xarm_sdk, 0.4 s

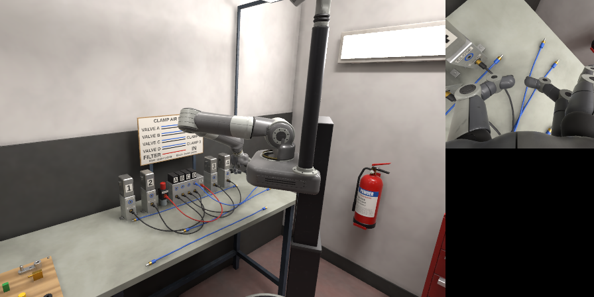R 299 -417 133, -9 -52 -85, -98 -11 17, 17, tips 0 -21 158, 30 123 159, 0 19 160, -30 125 157. Base. Camera -36 1106 720, 29 -92 -27, -95 -30 2
arm.set_servo_cartesian([299.3, -416.6, 133.0, 168.9, -29.7, -77.8])
arm.set_gripper_position(94)
arm.move_thumb(0.0, -21.2, 158.3)
arm.move_index(30.3, 122.9, 158.7)
arm.move_middle(0.0, 18.9, 160.1)
arm.move_ring(-30.3, 125.0, 156.7)
base.move(0.0, 0.0, 0.0)

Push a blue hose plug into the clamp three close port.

arm.set_servo_cartesian([235.3, -503.9, 111.7, 170.7, -29.9, -94.5])
arm.set_gripper_position(95)
arm.move_thumb(0.0, -21.0, 158.3)
arm.move_index(30.3, 125.3, 156.3)
arm.move_middle(0.0, 19.7, 160.3)
